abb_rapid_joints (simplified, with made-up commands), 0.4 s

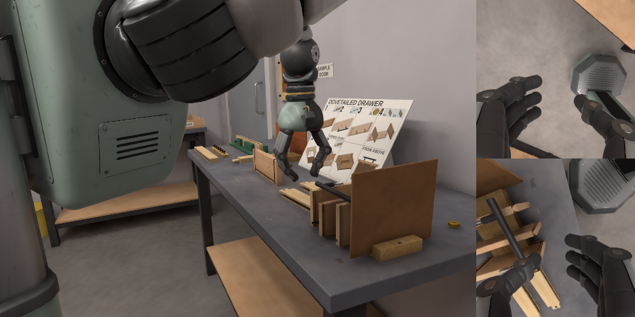R joints 122 35 -114 128 -71 19 44, 411 -145 957, -2 0 -100, -72 69 1, 30, tips 0 -27 145, 23 20 146, 0 20 147, -23 21 147. L joints 19 129 -16 131 -70 32 -146, 315 460 1037, 0 0 -100, 0 -100 0, 40, tips 0 33 145, 23 -25 146, 0 -25 146, -23 -25 146. Torso joints 679. Base. Camera -150 -492 1141, 71 67 -22, 67 -74 -7
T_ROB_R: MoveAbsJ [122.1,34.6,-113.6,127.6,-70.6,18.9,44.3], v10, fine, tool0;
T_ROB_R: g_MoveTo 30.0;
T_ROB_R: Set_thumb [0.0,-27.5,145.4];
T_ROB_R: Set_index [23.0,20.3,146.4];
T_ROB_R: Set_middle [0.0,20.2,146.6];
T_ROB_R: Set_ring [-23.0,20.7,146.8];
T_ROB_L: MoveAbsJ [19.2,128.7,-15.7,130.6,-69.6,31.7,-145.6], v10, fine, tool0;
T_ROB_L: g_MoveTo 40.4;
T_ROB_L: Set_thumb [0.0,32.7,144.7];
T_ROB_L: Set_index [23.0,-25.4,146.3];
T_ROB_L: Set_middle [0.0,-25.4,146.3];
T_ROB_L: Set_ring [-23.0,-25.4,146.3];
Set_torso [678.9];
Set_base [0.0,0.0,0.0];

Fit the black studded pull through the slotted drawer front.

T_ROB_R: MoveAbsJ [122.1,34.5,-113.6,127.5,-70.6,18.9,44.3], v150, fine, tool0;
T_ROB_R: g_MoveTo 24.4;
T_ROB_R: Set_thumb [0.0,-22.3,145.3];
T_ROB_R: Set_index [23.0,18.7,146.6];
T_ROB_R: Set_middle [0.0,18.5,146.6];
T_ROB_R: Set_ring [-23.0,19.5,146.8];
T_ROB_L: MoveAbsJ [19.1,128.7,-15.7,130.5,-69.6,31.7,-145.6], v300, fine, tool0;
T_ROB_L: g_MoveTo 34.0;
T_ROB_L: Set_thumb [0.0,28.1,144.6];
T_ROB_L: Set_index [23.0,-25.6,146.5];
T_ROB_L: Set_middle [0.0,-25.6,146.5];
T_ROB_L: Set_ring [-23.0,-25.6,146.5];
Set_base [8.7,117.0,-10.4];
